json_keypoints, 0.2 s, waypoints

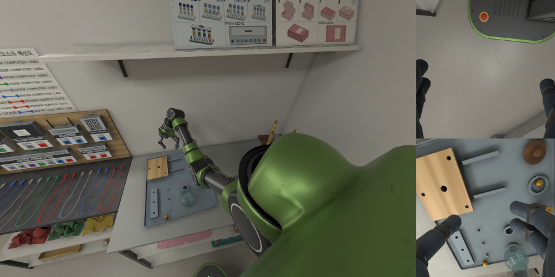R 710 -367 992, -2 -1 -100, -64 -77 2, 57, tips 0 -38 145, 12 36 146, -12 37 147. L 74 220 742, 12 0 -99, -99 0 -12, 126, tips 0 75 145, 12 -74 147, -12 -74 147. Base. Head -47 41. Camera 90 -63 1616, 52 -55 -65, -73 -68 0
{"right": {"points": [711.6, -366.3, 1112.3, 734.6, -337.6, 991.7, 685.0, -396.6, 992.9], "thumb": [0.0, -37.9, 145.5], "index": [11.5, 36.2, 146.4], "middle": [-11.5, 36.5, 146.8]}, "left": {"points": [59.4, 220.2, 861.3, 1.9, 220.7, 733.1, 146.8, 220.1, 751.3], "thumb": [0.0, 75.2, 145.4], "index": [11.5, -74.1, 146.5], "middle": [-11.5, -74.1, 146.5]}, "base": [0.0, 0.0, 0.000], "head": [-0.817, 0.710]}

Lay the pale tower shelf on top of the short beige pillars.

{"right": {"points": [764.0, -313.1, 1092.7, 783.2, -280.0, 972.6, 743.5, -346.2, 972.8], "thumb": [0.0, -38.1, 145.5], "index": [11.5, 36.6, 146.5], "middle": [-11.5, 36.9, 146.9]}, "left": {"points": [58.3, 219.6, 861.4, 1.3, 220.3, 733.0, 146.1, 219.7, 751.8]}, "base": [-0.1, 0.5, 0.001], "head": [-0.807, 0.710]}
